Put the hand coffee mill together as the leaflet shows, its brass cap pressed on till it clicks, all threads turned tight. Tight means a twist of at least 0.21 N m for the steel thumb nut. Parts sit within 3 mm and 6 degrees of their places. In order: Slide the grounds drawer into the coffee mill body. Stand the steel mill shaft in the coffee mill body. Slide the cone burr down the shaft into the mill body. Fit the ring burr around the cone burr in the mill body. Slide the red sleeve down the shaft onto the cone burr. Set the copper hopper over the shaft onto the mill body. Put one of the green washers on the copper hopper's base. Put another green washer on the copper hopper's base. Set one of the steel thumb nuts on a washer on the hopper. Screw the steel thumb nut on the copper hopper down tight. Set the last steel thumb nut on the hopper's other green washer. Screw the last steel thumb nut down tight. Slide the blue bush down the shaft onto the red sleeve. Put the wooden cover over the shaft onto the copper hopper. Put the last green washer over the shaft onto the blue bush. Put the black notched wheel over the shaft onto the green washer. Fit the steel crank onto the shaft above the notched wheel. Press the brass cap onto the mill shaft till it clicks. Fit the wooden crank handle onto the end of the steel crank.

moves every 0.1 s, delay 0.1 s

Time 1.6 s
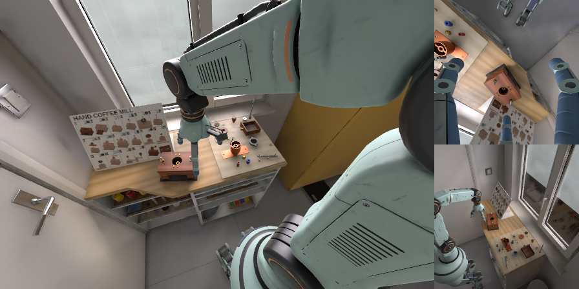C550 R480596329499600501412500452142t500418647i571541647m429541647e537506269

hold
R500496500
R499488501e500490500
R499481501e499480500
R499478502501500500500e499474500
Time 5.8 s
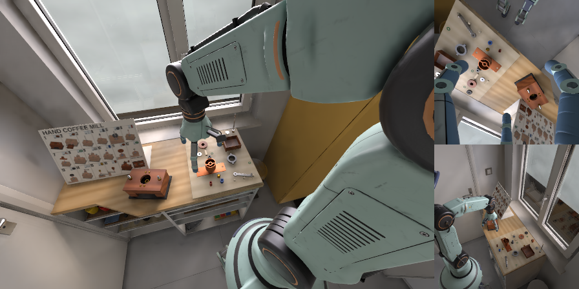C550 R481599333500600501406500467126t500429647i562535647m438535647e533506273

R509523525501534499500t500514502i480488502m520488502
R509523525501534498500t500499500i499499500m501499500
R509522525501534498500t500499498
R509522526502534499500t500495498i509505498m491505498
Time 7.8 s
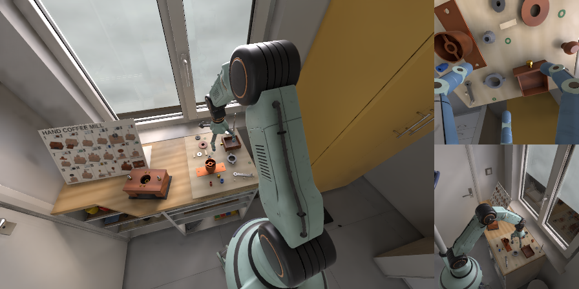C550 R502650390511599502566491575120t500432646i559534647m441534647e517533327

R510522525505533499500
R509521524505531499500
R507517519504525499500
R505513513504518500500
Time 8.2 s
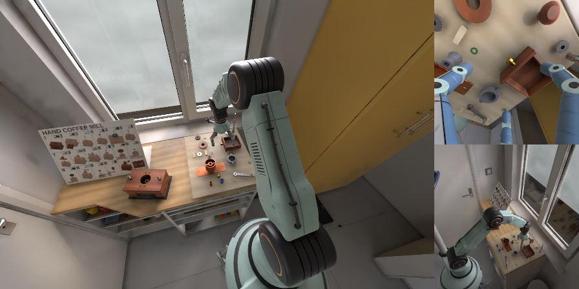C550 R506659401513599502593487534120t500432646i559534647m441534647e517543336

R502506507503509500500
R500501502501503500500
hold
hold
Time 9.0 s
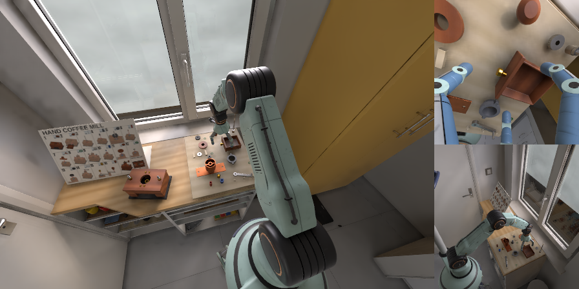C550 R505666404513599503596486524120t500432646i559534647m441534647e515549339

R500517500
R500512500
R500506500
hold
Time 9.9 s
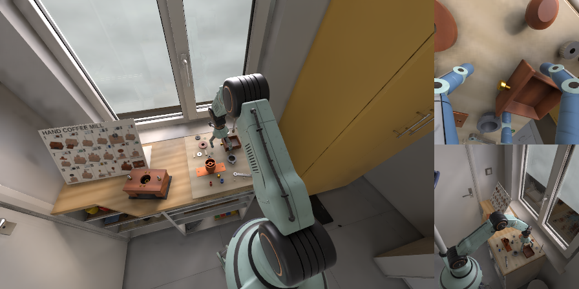C550 R504673405513599503596486524112t500438646i556532647m444532647e515552341

Rt500501500i496498500m504498500
Ri496498500m504498500
Rt500501500i496498500m504498500
Rt500502500i496498500m501500500
Rt500503500i496498500
Rt500503500i500501500
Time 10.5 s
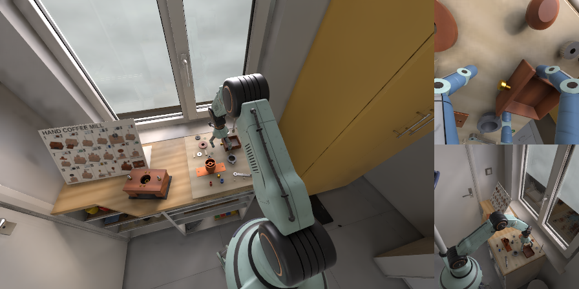C550 R504673405513599503596486524104t500441646i551530647m447530647e515552341

Rt500503500i501500500
Rt500503500
hold
Rt500497500i499500500
Rt500504500i490495500m510494500
Rt500515499i476487498m524487498
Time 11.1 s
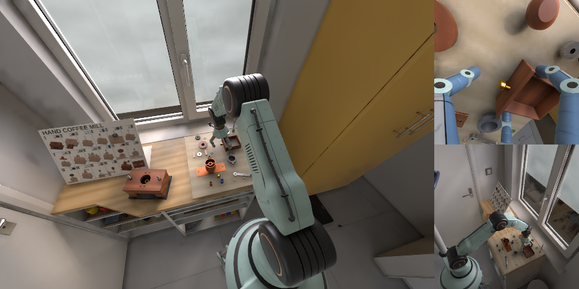C550 R504673405513599503596486524102t500443646i552529646m447530647e515552341

Rt500527497i464480493m536480494
Rt500523496i462481491m538481492
Rt500513497
Rt500504499
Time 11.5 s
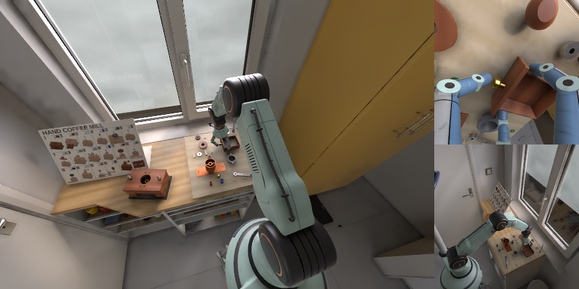C550 R504673405513599503596486524076t500468644i549517646m449519646e514552341

Rm538489492
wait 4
Ri462490492
hold
hold
R499487500
R499472500
R500458500i463491492m538490492
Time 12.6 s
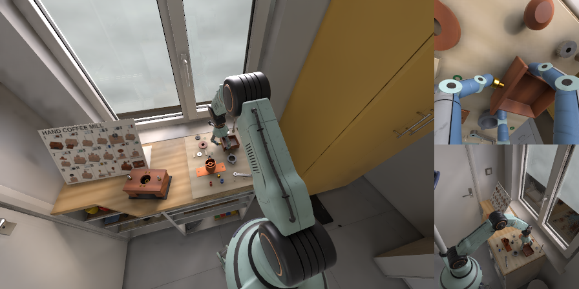C550 R504667405513599503596486524076t500467644i549517646m449518646e515549339

R501450500
R500446501m539491492
R500447500
R499447499
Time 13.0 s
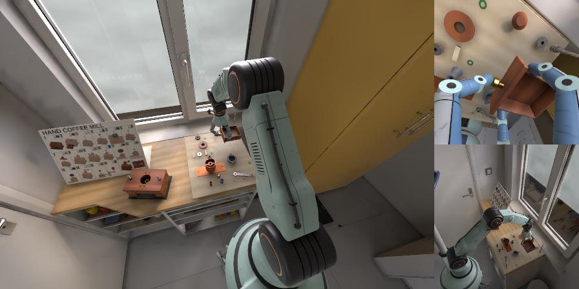C550 R504644405513599504596487524076t500467644i549517646m449518646e518537331

R497448498500499500500
R494447494499497500500
R491450489499496500500i462492492
R487451485499495500500
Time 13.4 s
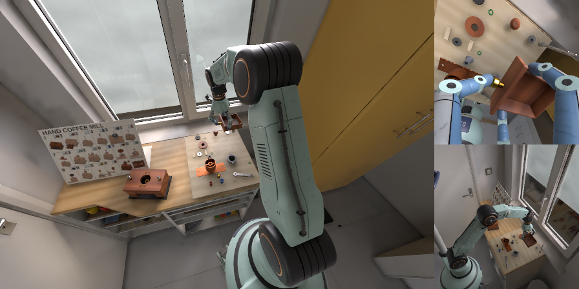C550 R502621402512599504595487527076t500467644i549517646m449518646e519528322

R483455480499494500500
R478459475499492500500
R475464471499490500500
R472470468499490500500
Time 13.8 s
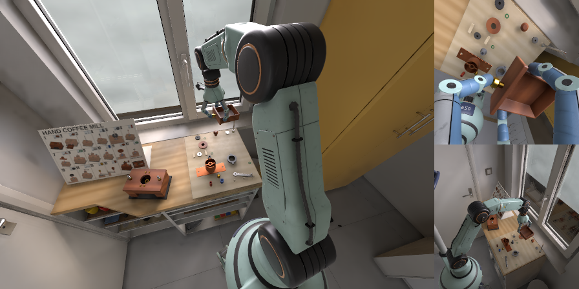C550 R493603391512599505591487539076t500467644i549517646m449518646e519521311

R470474465499489501500
R468480462499488501500m539492492
R468485462499488501500
R467489461499487500500
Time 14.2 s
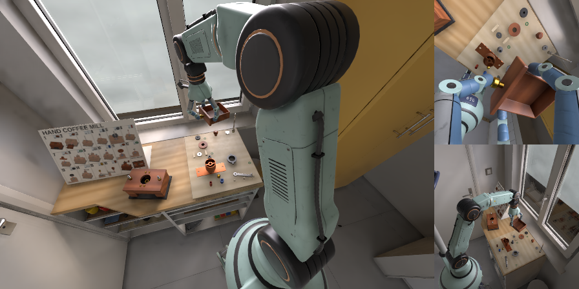C550 R479594375510599506583488555076t500467644i549517646m449518646e518515299

R466493461499487500500
R466497461500487501500
R466500460500487501500
R466503459499487501500
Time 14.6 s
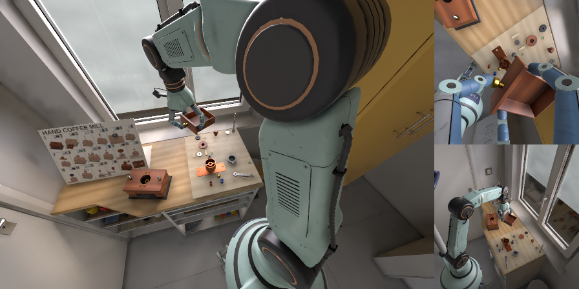C550 R464592358508599509570488570076t500467644i549517646m449518646e517512290

R466506460499487501500
R467509461500487500500
R467512462500487500500
R466515461499488501500
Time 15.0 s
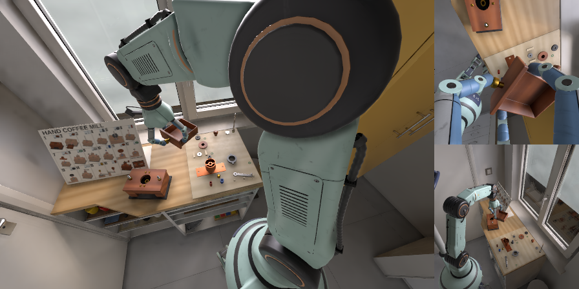C550 R448596340507599510555488583076t500467644i549517646m449518646e513511286

R468517463499488501500i462493491m540492492
R469520463500488500500
R469522464500488500500
R469525464500488501500
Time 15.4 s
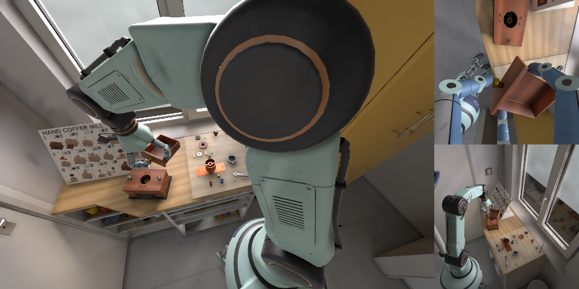C550 R434604323505599511539488591076t500467644i549517646m449519646e506513283

R471527466500489501500
R473530468500490500500
R473533468500490500500m540493492
R474536470500490501500
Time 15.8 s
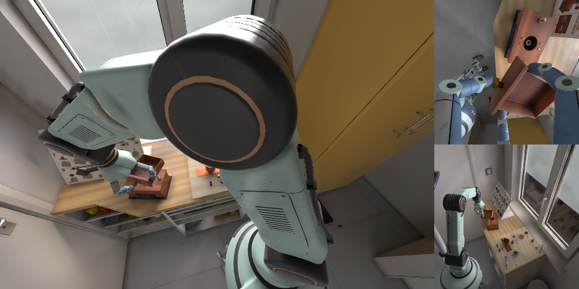C550 R422618309503599513523487596076t500467644i549517646m449519646e495518281

R477538473500491501500
R480540476500492500500
R481542478500492500500
R483546480500493501500i461493491
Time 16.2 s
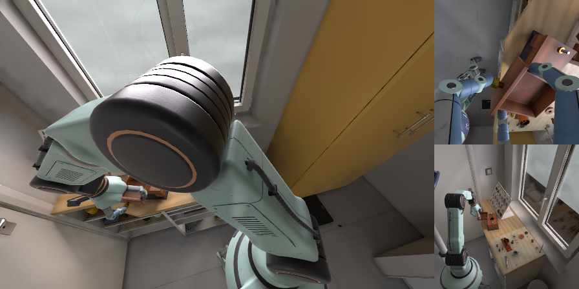C550 R412636298502599513510487599076t500468644i549517646m450519646e483526279

R486548483500495501500
R490549488500496501500
R492550491500497501500
R495544494500498500500m540492492
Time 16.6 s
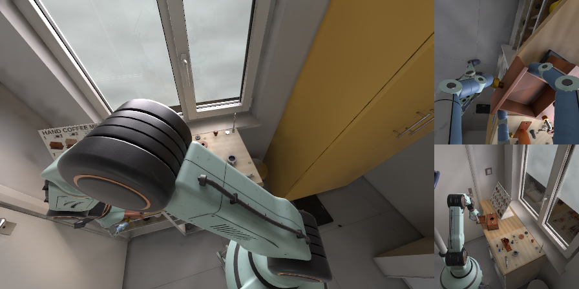C550 R407657291501599513504487599076t500468644i549517646m450519646e470537278

R498535498t500503499
R500519500
R501506500
hold
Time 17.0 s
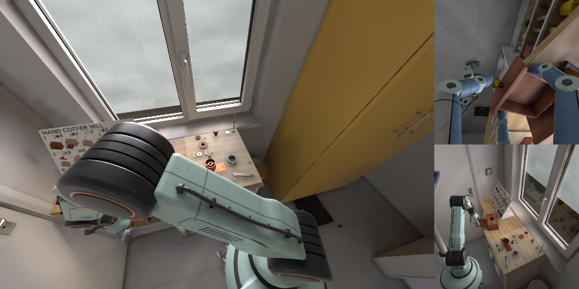C550 R407667291501599513503487599076t500468644i549517646m450519646e466542278

Ri461494491
R500500501
R500502507500501500500
R500505513499502500500
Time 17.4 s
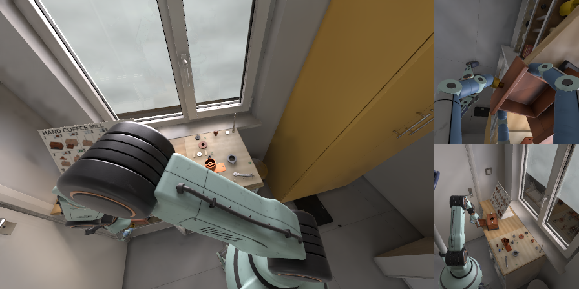C550 R407667292501599513504487599076t500468644i549517646m450519646e466542279

R500508511
R500509506
R500506505
R501503508501500500500
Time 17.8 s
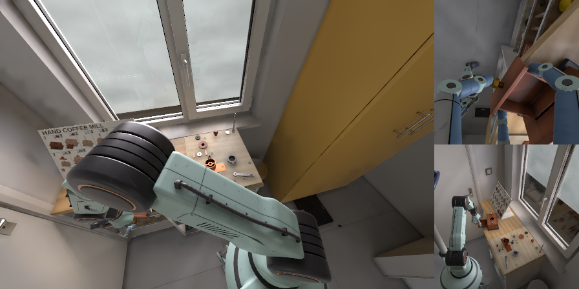C550 R407671295501599512505488599076t500467644i549517646m449519646e465545281

R501501511
R500500512
R499500510501501500500i462500493m541492492
R499500506501501500500
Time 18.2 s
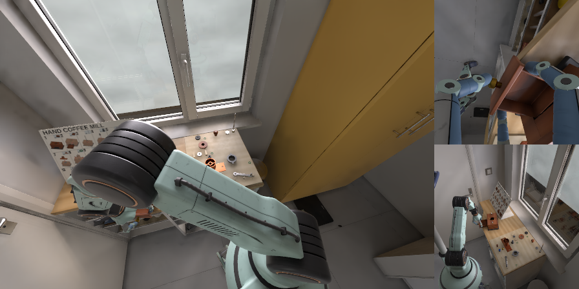C550 R407671299501599513505487599077t500464645i548512646m449519646e465545283

Ri461502493m540490491
hold
R499500503i461503493
R496499500497505501500m540489491
R494497496493508501500
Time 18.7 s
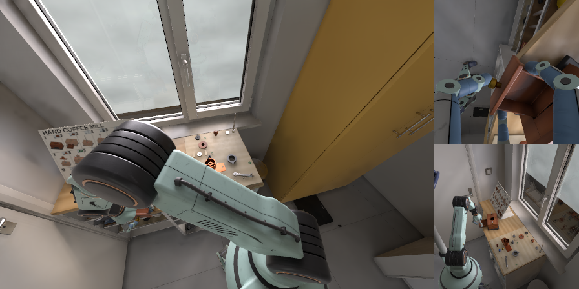C549 R406671298501599512507488599077t500465645i548512646m449518646e465545283

R494495493492508501500i461503493
R496494490494507500500t500505499i460502492
R497492488497504500500i460496491m540491492
R498490488m541493492
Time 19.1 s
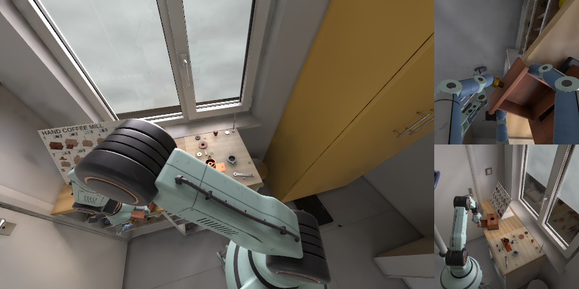C550 R404668294501600503516497599076t500468644i547520647m448516646e465545283

Ri461492491
R500497499m541494492
R500499500i462491491m542495492
hold
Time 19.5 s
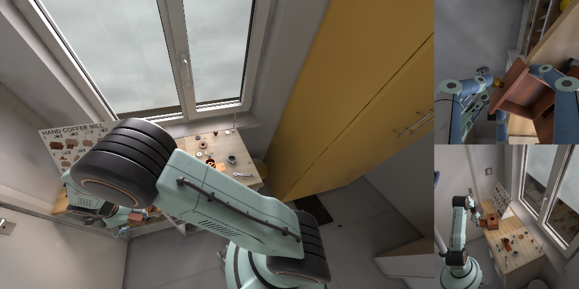C550 R404667292501600503516497599076t500468644i547520647m448517646e466543282

hold
Rm542495492
R500501504500499500500i462491491
R501502510500497499500
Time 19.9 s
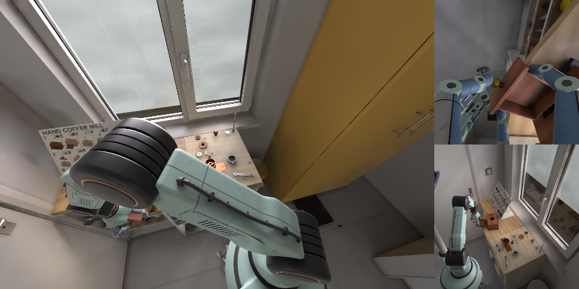C550 R404667293501600503515497599076t500468644i548519647m449518646e466544282

R502505512500496499500m542495491
R502508508500497499500m543495491
R501509506t500502500
R501505507501500500500m542494492
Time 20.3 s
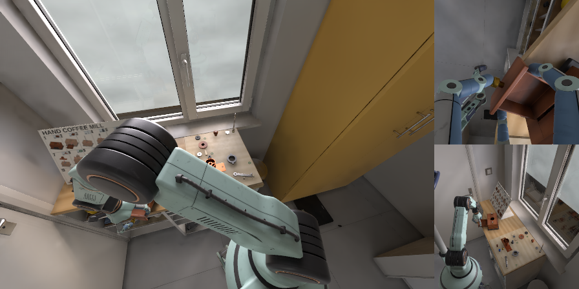C550 R405670297502600503511497599076t500467644i549518647m449519646e464546285

R501502509501500500500m541494492
R501501510501500500500m541493491
R500501509m542493491
R500500504
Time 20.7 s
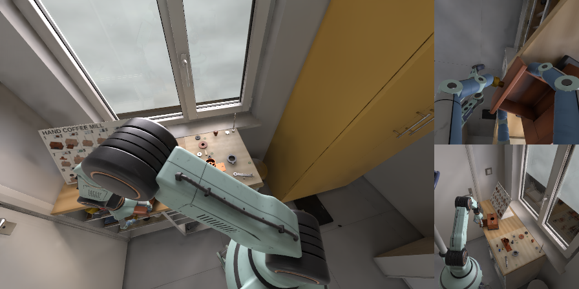C550 R405670301502600505511495599076t500467645i549517647m450519646e465547286

hold
Ri460493491
R500500500
R500500504i461494491m541493491
R501501512
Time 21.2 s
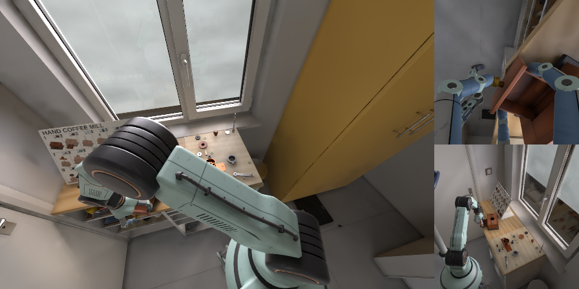C550 R405670301502600505511495599076t500467645i549517647m450519647e465547287

R502501517500499500500
R502501520i460494491
R502501519m542492491
R502502518501500500500
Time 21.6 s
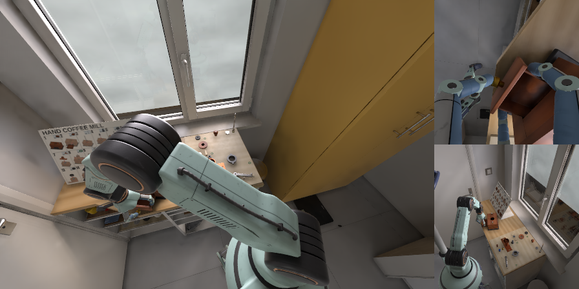C550 R406671308502600505510495599076t500467645i549517647m450519646e465548291

R502501513m541493491
R501501506
Rm542492491
Ri460496491
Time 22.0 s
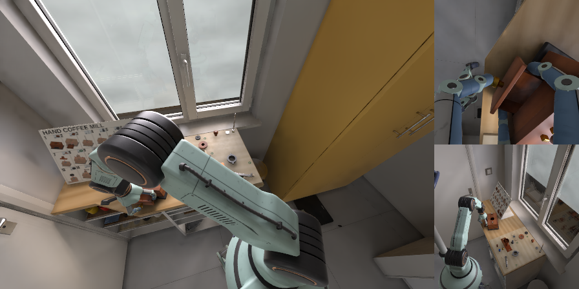C549 R406671313501600507509493599076t500467645i549516646m450520647e466548292

Rm541491491
Rt500501500i479496498m520492498
R500501501t500501500i500500501m500500501
R500501500t500498500i502501500m498502500
R499500499t500496500i503503500m497503500
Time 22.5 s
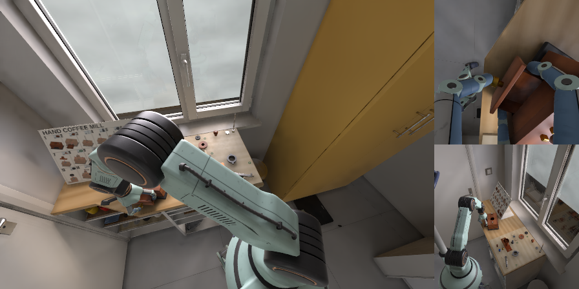C550 R406671312501600507509493599079t500466645i551515647m448519647e466548292

R499500497t500482501i507508500m493508500
R500501496t500469501i517519499m482516499
R500500497499500500500t500473501i517522498m487515499
R500500498i510514498m497508499
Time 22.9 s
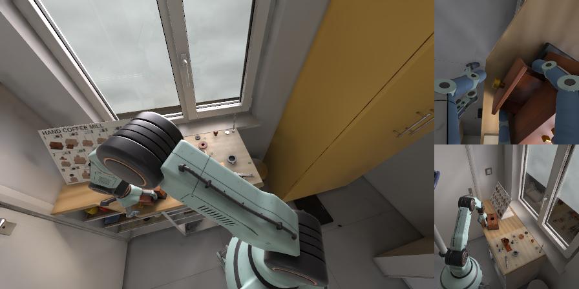C550 R406671311502600506510494599116t500442647i562528647m436532647e466548291

Ri504509498m506500500
Rt500498500i502508498m507498500
Ri502509498
Ri501509498
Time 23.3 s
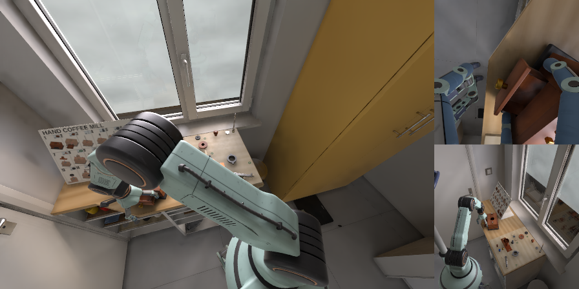C550 R406671311502600506509494599125t500432646i566534647m440534647e465548291

Ri501510498
R500493501t500510500i489499500m510494500
R500482501i489497500m511494500
R500478495501501500500t500508500i490496500m511494500
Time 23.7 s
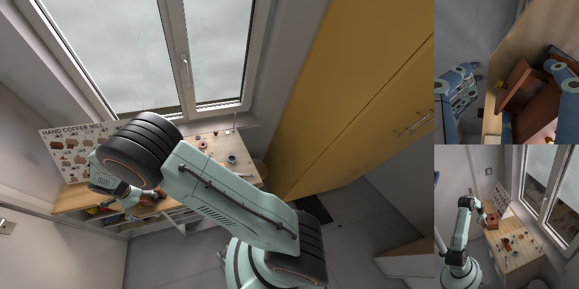C550 R406669310502600506509494599113t500437647i560533647m446531647e467546291

R499483485503500500500t500504500i491496499m505497500
R498495477505499500500t500503500i491495499m503498500
R498508475506498500500t500504500i496498500
R499518480504499500500t500496500i498499500m502499500
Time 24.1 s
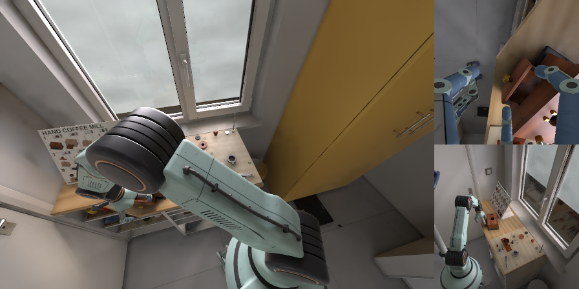C550 R406664303501599511508489599095t500444647i548527646m453527646e467543284

R500523492t500504500i489494500m511493499
R501519506t500503500i498499500m501500500
R502510518t500510499i490494499m509495499
R501501523t500501500i504502500m495503500
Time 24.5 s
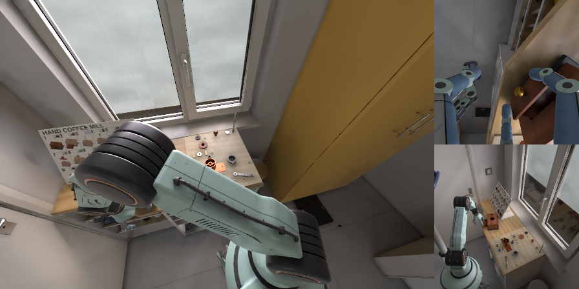C550 R406673302502599513507487599084t500447647i543524647m458524646e464547285

R502499522
R502500518
R501500513i502502500
R500500508
